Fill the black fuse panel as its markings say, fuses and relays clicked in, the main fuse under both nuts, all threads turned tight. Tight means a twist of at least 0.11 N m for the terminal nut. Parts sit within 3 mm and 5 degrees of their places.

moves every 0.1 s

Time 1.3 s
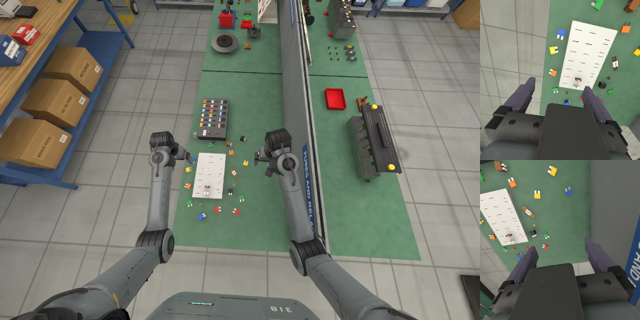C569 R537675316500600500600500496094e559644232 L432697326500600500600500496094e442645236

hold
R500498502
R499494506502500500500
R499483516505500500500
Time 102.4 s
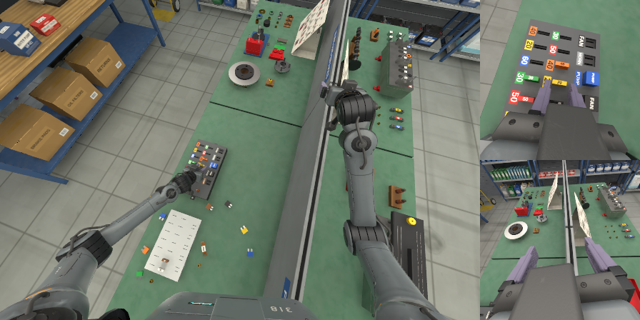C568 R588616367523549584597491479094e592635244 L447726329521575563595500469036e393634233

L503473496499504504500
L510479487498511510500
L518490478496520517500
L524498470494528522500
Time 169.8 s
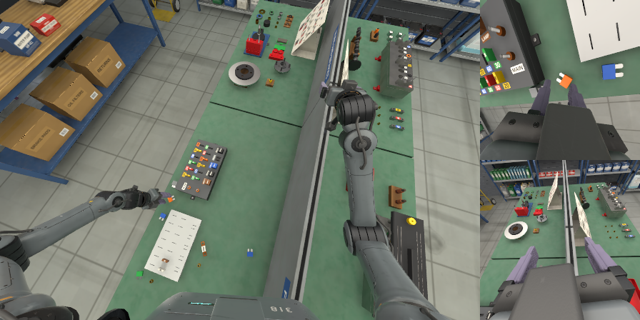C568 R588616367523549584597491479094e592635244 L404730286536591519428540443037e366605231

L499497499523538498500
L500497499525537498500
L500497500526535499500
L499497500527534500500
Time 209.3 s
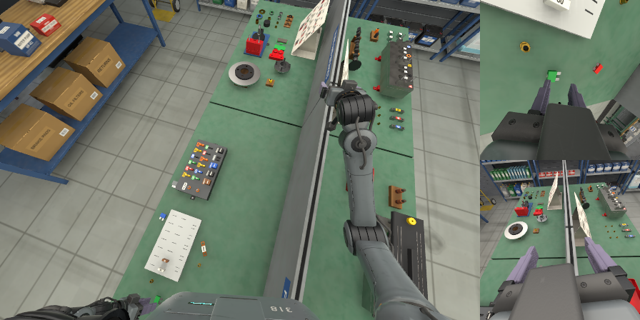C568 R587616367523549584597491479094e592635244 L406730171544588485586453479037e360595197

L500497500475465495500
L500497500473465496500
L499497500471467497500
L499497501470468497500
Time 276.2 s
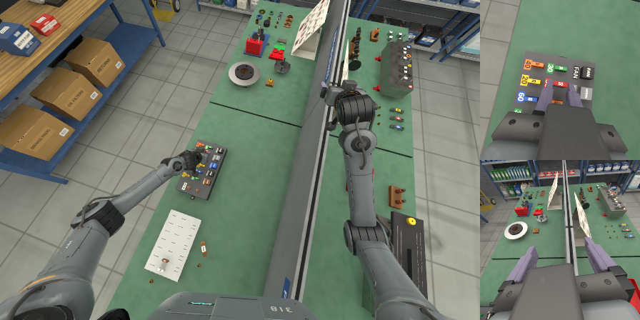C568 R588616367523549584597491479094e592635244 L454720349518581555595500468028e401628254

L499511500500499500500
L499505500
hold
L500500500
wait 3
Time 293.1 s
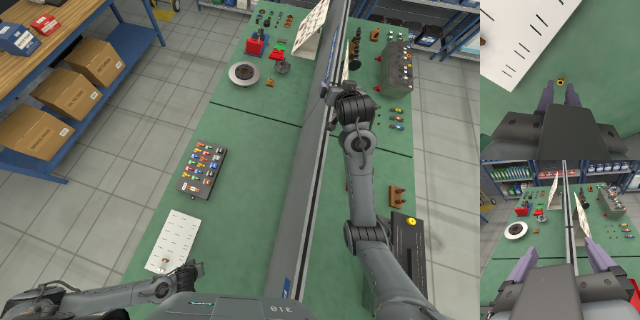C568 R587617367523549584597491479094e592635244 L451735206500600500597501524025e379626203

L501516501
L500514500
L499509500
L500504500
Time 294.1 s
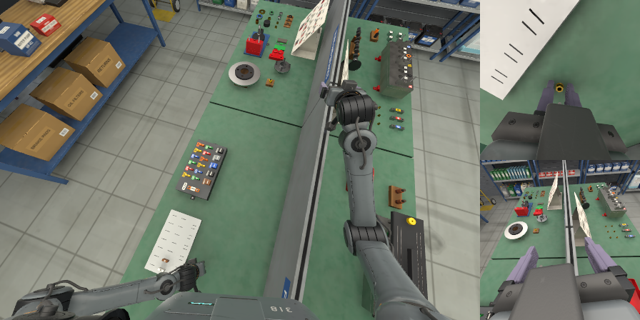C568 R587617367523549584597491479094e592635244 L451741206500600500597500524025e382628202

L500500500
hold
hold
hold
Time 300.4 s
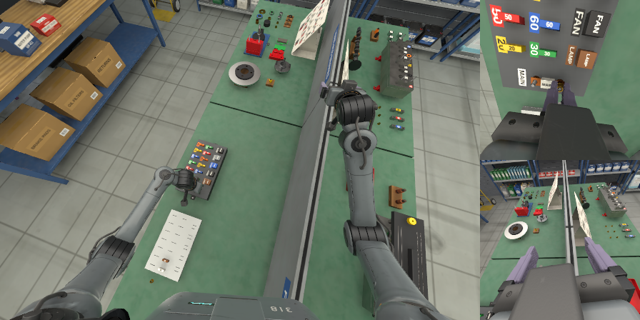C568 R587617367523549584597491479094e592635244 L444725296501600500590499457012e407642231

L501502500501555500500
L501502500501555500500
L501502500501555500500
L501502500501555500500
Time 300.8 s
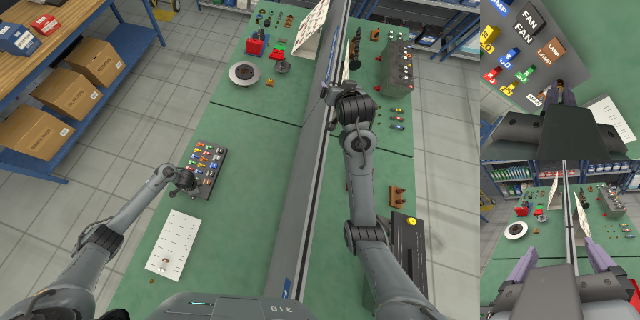C568 R587617367523549584597491479094e592635244 L444725296500600500529500404012e399635239

L501502500501556500500
L501502500501556500500
L501502500501555500500
L500502500500555500500
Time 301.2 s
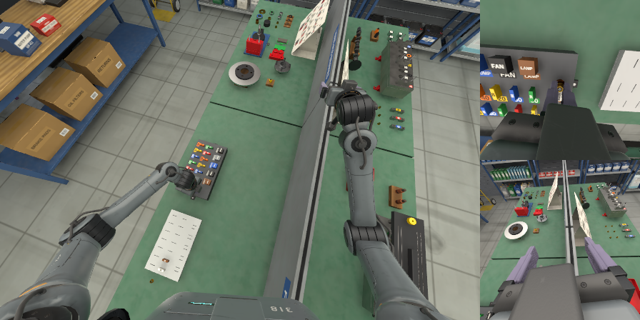C568 R587616367523549584597491479094e592635244 L444725296500600500449500414012e395630246

L500502500500555500500
L500502500501555500500
L500502500501555500500
L500502500501555500500
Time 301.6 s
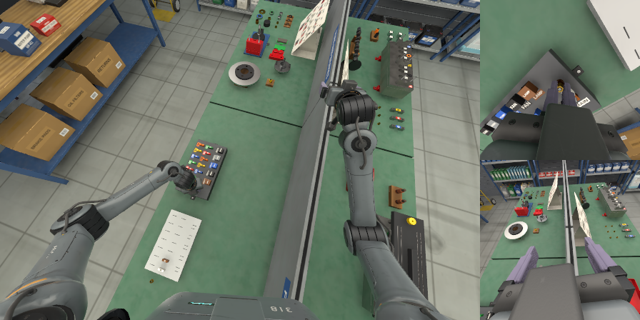C568 R587616367523549584597491479094e592635244 L444726296500600500402500479012e393624252

L500502500501555500500
L500502500500555500500
L500502500500555500500
L500502500501552500500
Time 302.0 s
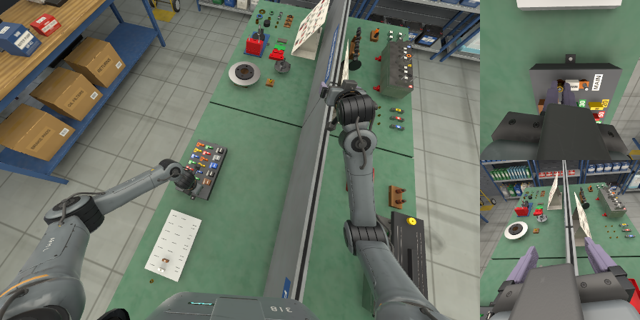C568 R587616367523549584597491479094e592635244 L444726296500600500418500558012e392619257

L500502500501540500500
L500502500500526500500
L500502500500513500500
L500501500500505500500
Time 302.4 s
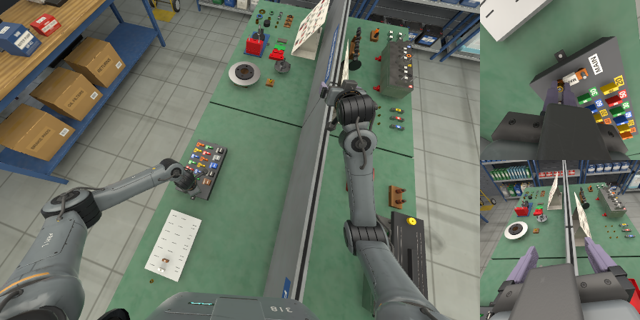C568 R587616367523549584597491479094e592635244 L444726296500600500449500586012e392617260

hold
hold
L500501500500500500510
hold
hold
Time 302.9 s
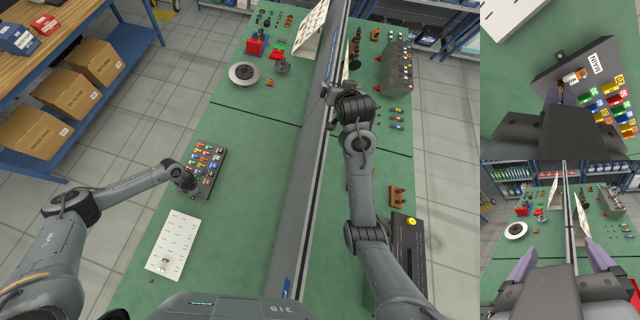C568 R587616367523549584597491479094e592635244 L444726296500600500450500587015e392616260

hold
hold
hold
L500500500500495500500
L500500500500487500500
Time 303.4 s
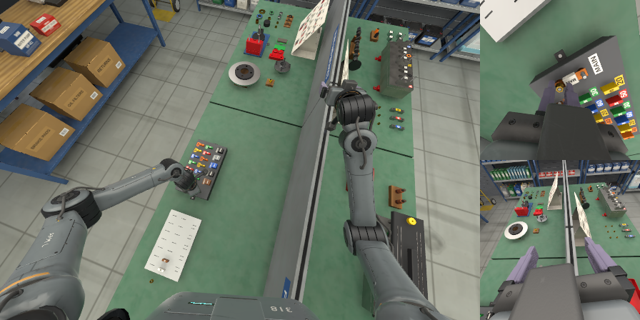C568 R587616367523549584597491479094e592635244 L444726296500600500449500586022e392617260

L500500499500473500500
L500499500500457500500
L500499500500447500500
L500500500500445500500
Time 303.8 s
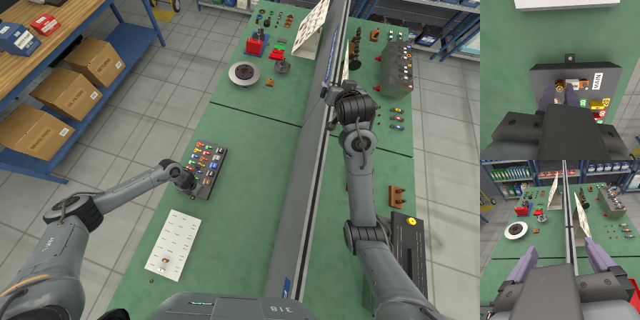C568 R587616367523549584597491479094e592635244 L444725296501600500409501542022e392620256

L500500500500444500500
L500500500500444500500
L500500500500444500500
L501500500500444500500
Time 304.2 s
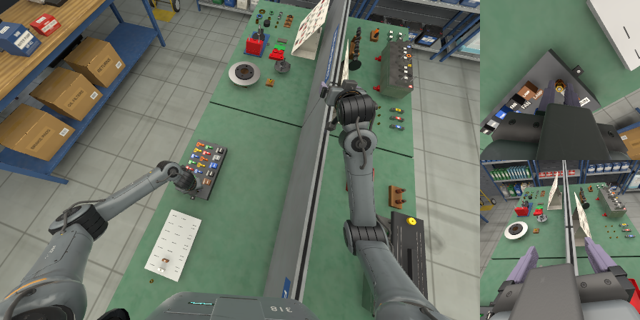C568 R587616367523549584597491479094e592635244 L444725296501600500405501469022e393625250

L500500500500444500500
L500500500500444500500
L500500500499444500500
L500500500499444500500
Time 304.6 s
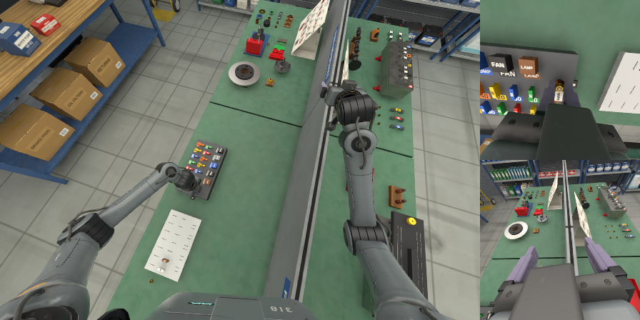C568 R587616367523549584597491479094e592635244 L444725296500600500470500404022e395630245

L500500501500444500500e511515483
L500500500500444500500
L501500499500444500500
L500500500500445500500
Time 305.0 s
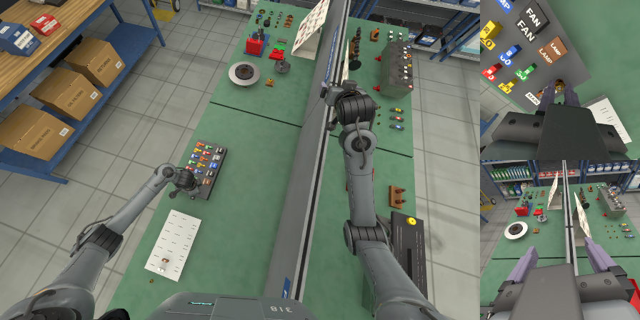C568 R587616367523549584597491479094e592635244 L444725296500600500543500410022e400637237

L500500500500444500500
L500500500500444500500
L501500500500444500500
L500500500500445500500
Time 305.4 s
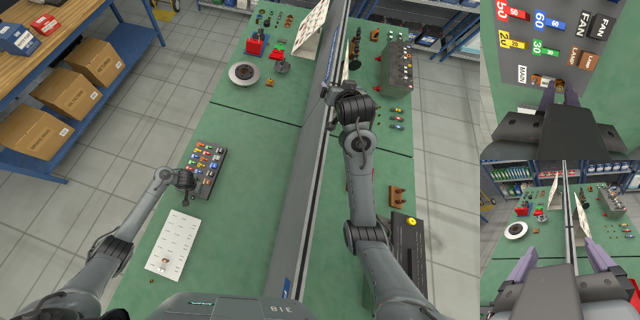C568 R587616367523549584597491479094e592635244 L444725296501600500599500484022e408643229

L500500500500445500500
L500500500500444500500
L501500500500444500500
L500500500500445500500
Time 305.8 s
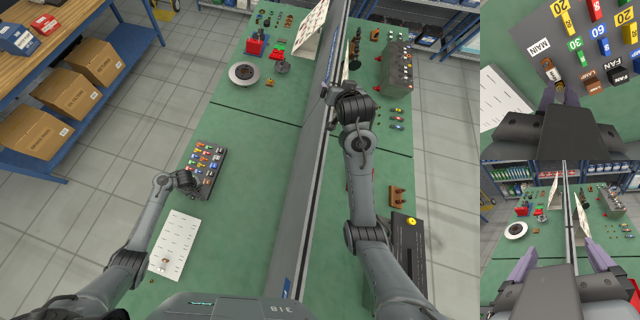C568 R587616367523549584597491479094e592635244 L444725296501600500577499564022e420648220

L500500501500445500500
L500500501500444500500
L500500500500445501500
L500499500500445501500
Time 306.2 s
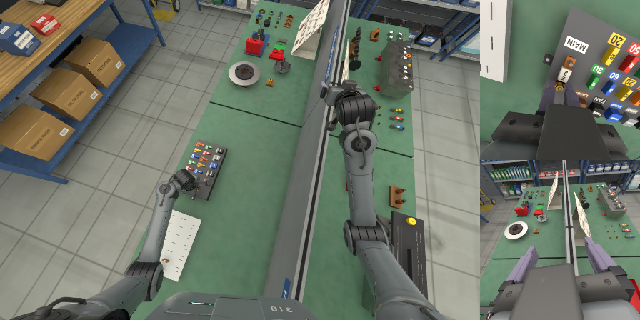C568 R587616367523549584597491479094e592635244 L444725296501600500503500600022e431650213

L500499501501453500500
L500500500501467500500
L500500500500481501500
L500500501500493501500
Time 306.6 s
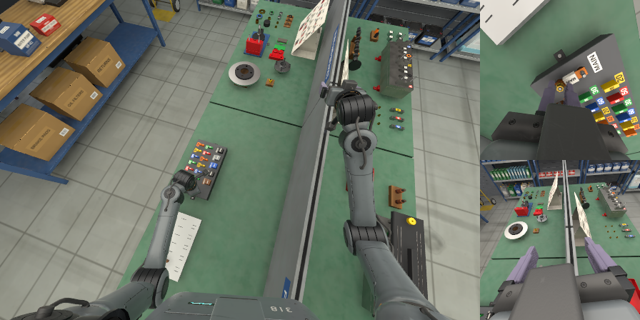C568 R587616367523549584597491479094e592635244 L444725296500600500451500587022e435651209

L500500501500499500500
hold
hold
L500500500500500500478
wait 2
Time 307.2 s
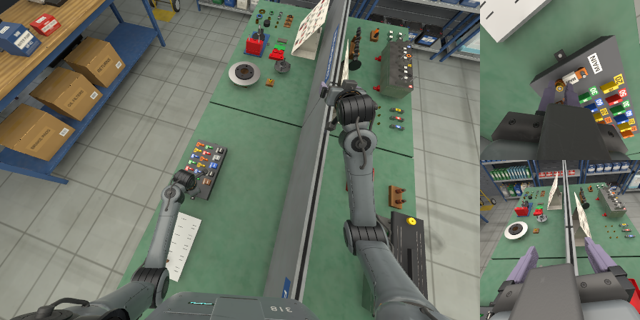C568 R587616367523549584597491479094e592635244 L444725296500600500450500586022e435651209

hold
hold
hold
L500500500500505500500e495500502
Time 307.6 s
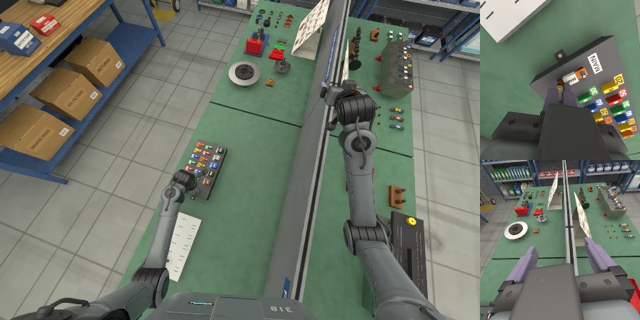C568 R587616367523549584597491479094e592635244 L444725296500600500450500587012e435651209

L500500500500514500500
L500500500500528500500
L500500500501543500500
L500500500501552500500
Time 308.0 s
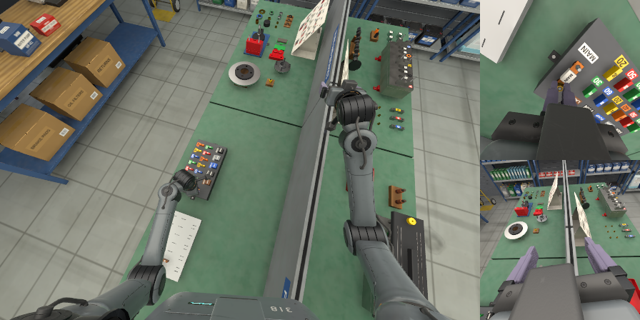C568 R587616367523549584597491479094e592635244 L444725296501600500489500599012e431650212

L500500500500556500500e480497516
L500500500500556501500
L500500500501556501500
L501500500501556500500
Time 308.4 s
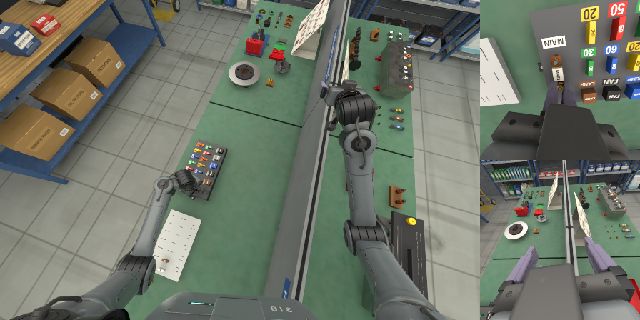C568 R587616367523549584597491479094e592635244 L444725296500600500567500574012e422649219

L501500500500555500500
L501500500500555500500e470488523
L501500500500556500500
L500500500500556500500
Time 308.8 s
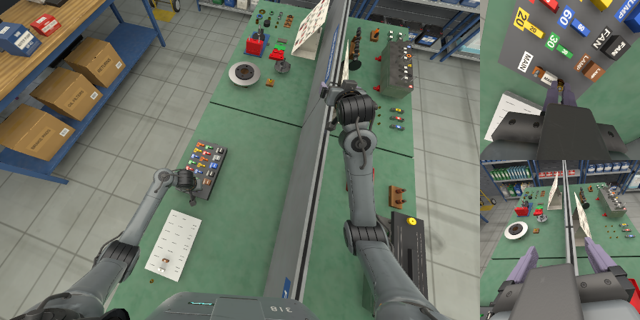C568 R587616367523549584597491479094e592635244 L444725296500600500600500498012e410644228

L500500500501555500500
L501500500501555500500
L501500500500556500500
L501500500500556500500
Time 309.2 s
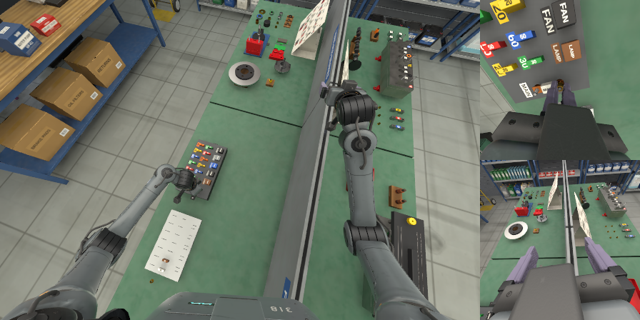C568 R587616367523549584597491479094e592635244 L444725296501600500564500423012e401637236

L500500500501555500500
L500500500501555500500
L500500500500556501500
L501500500500556501500
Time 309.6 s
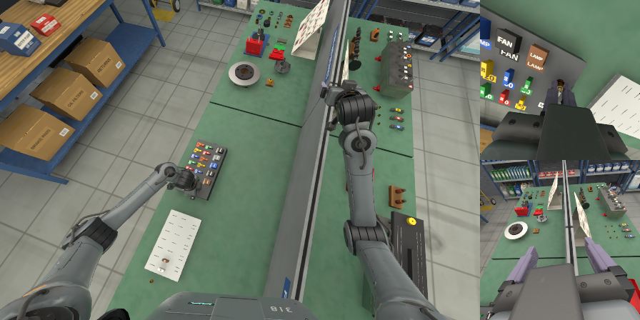C568 R587616367523549584597491479094e592635244 L444725296500600500485500401012e396631244

L501500500501556500500
L501500500501556500500
L500500500500556500500
L500500500500556500500
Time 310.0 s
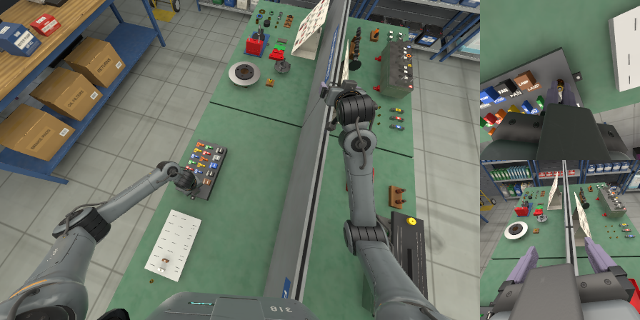C568 R587616367523549584597491479094e592635244 L444725296500600500416500446012e393626250

L500500500500556500500
L500500500500556500500
L500500500501556500500
L500500500500556500500
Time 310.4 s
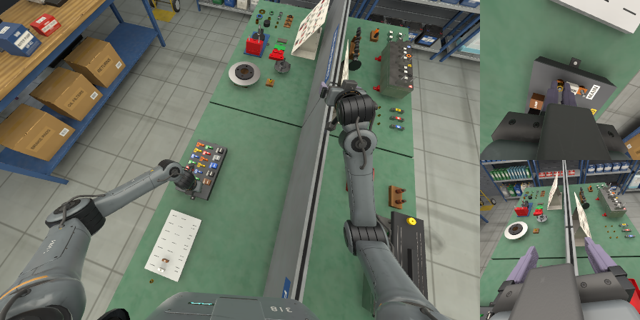C568 R587616367523549584597491479094e592635244 L444725296500600500404500528012e392621256

L500500500500555500500
L500500500500547500500
L500500500500534500500
L500500500500520500500
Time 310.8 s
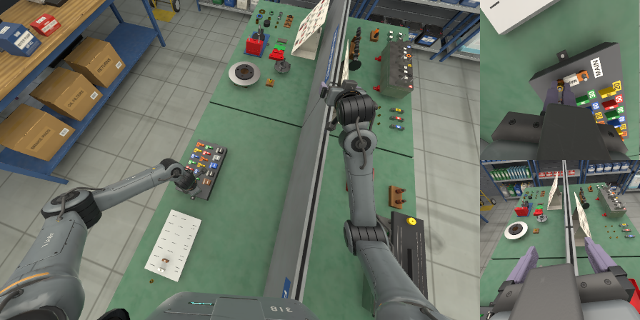C568 R587616367523549584597491479094e592635244 L444726296500600500440500580012e392616260

L500500500500508500500
hold
hold
L500500500500500500510
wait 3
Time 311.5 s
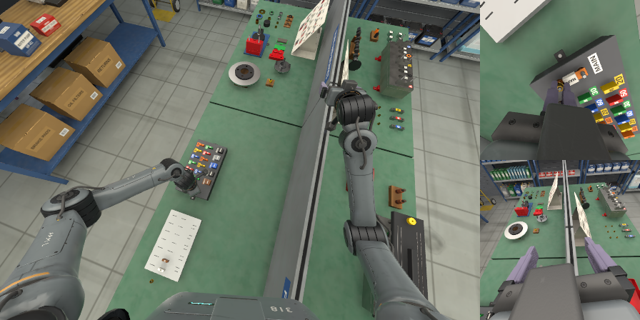C568 R587616367523549584597491479094e592635244 L444726296500600500450500587012e392616260

hold
hold
L500500500500495500500
L500500500500487500500
